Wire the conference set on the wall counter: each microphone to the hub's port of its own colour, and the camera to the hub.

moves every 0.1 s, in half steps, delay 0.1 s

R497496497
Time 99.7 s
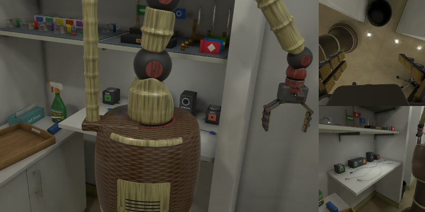C522 R624633525500600500600500497132e551487518

B496499500
B487496500
R500498496 B475492500
B463489500
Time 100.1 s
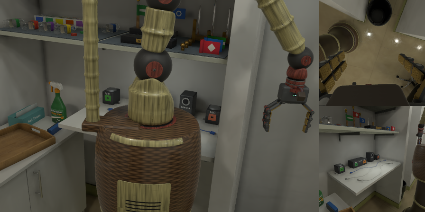C522 R624633523500600499600500497132e552487515

B454487500
B450485500
B449485500
B452486500
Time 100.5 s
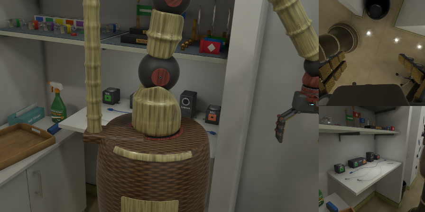C522 R631633498500600500600500497132e558488491

B459488500
B470491500
B482495500
hold
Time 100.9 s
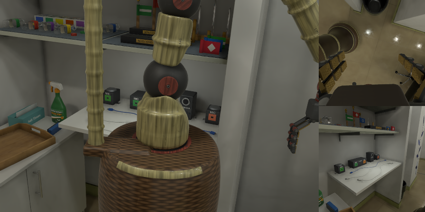C522 R634633485500600500600500497132e561487480

hold
hold
hold
hold
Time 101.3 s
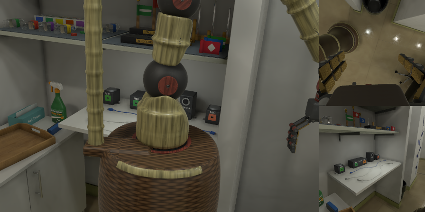C522 R634633486500600500600500497132e562487478

R483486511502502501460
R462474533503504499460
R441462555501504498460
R428456565500506500500
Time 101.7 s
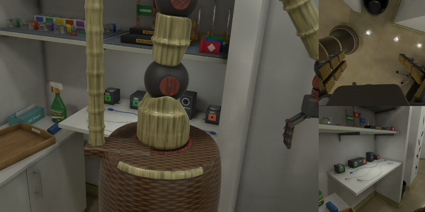C522 R629630490500600501600500495132e558485479

R427454569499506502500
R430454567501506503460
R433454564501506503460
R431454564501506503460
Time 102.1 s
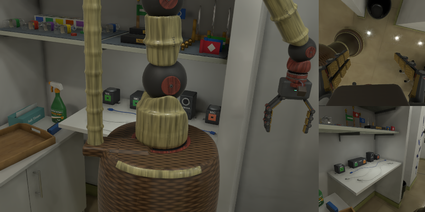C522 R614620506501600500599499490111e543478483

R427454562501506503460
R425454562501508503460
R425452562504508501460
R428452560504506501460
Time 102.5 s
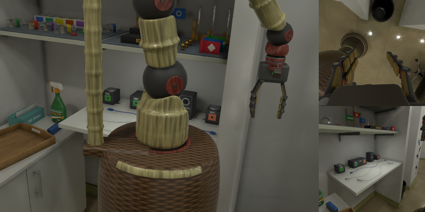C522 R599611519501600499599499484075e530473483

R427452558501506503464
R427452558501506503500
R427452558501506503500
R425450557501508503500
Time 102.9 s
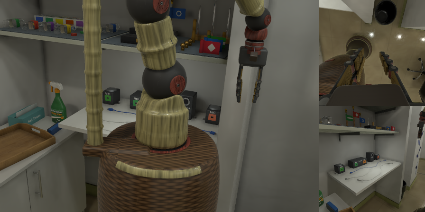C522 R584601533501600500598499480038e518470480

R426450555501508503500
R426450555501506503500
R426452553501506503500
R426450553503508503500
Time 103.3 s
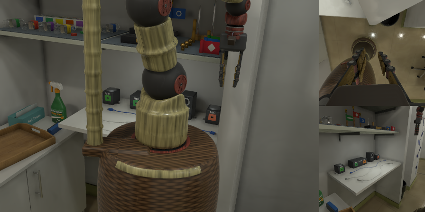C522 R568591545501600499597498475034e511468476

R425450551503508503500
R426450549501506503500
R430454544501506503500
R438456541501506503500
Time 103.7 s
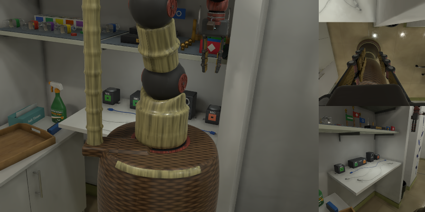C522 R552581556501600500595499470034e507467472

R450464530501506503500
R466476521
R484486509
hold
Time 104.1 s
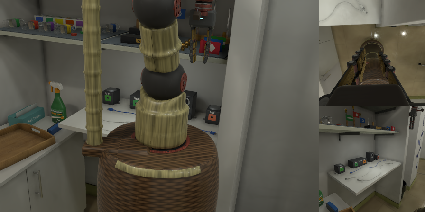C522 R542575562501600500594499466034e507466471

hold
hold
hold
hold
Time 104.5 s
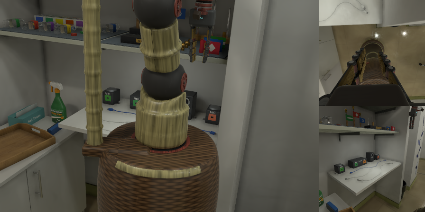C522 R542575562500600500594500466034e507466471

R501496498
hold
R501496496
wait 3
R501500498
R501510498e502516505
R501520496e502526505
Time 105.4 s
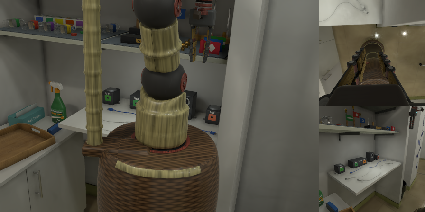C522 R542575562500600501594500466034e507466471

R501518496e500524504
hold
hold
hold
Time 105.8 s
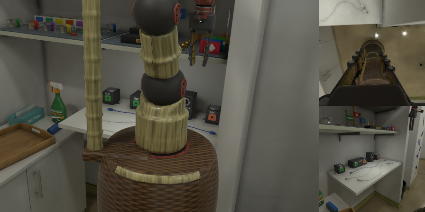C522 R542578562500600500594500466034e507470471

hold
hold
R501500496
R501506496e502508505
R501512498e502516505
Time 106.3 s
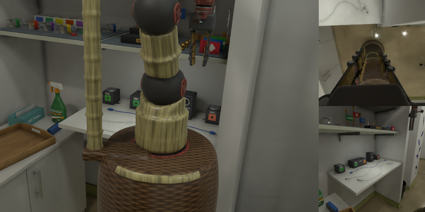C522 R542579562500600500594500466034e507470471

R499518497e502524505
R501522498e500528504
R501530496e500534504
R501536496e502540505
